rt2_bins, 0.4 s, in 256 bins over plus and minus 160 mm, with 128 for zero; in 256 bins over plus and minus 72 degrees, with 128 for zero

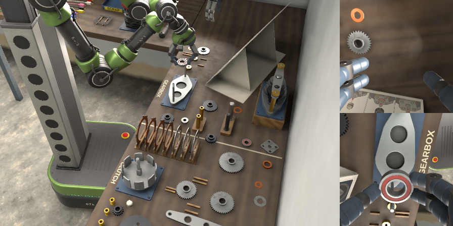R 491 -44 972, -4 0 -100, -100 2 4, 34, tips 0 -27 145, 12 24 146, -12 24 146. L 619 317 977, 0 0 -100, 42 91 0, 67, tips 0 43 145, 12 -42 147, -12 -42 147. Base. Camera 548 -1189 1863, -7 69 -72, 100 9 -1

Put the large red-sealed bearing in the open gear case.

0 127 127 96 128 128 128 217 128 128 128 128 128 128 128 128 128 128 128 128 128 128 128 119 128 128 128 128 128 128 128 128 128 128 128 128
